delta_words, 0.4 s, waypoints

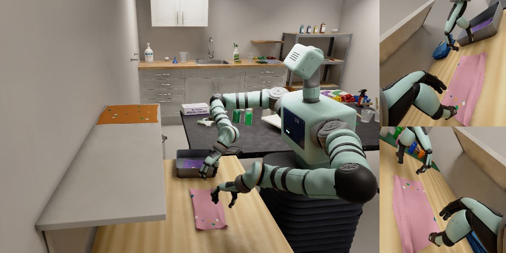R 86 631 956, -10 99 -7, -79 -13 -60, 40, tips 13 13 104, 17 66 105, 3 66 105. L 128 631 781, -12 99 5, 91 13 -40, 40, tips 13 -13 104, 18 -65 106, 3 -66 105. Base. Camera 1504, 0 38 92, 100 0 0

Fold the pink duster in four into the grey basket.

R left 42 down 12 near 45 tipaway 3 ccw 25 tipright 2 open 1t500500500i500500500m500500500 L left 10 down 11 away 38 tipnear 2 cw 25 tipright 3 close 1t500501500i500500500m500500500
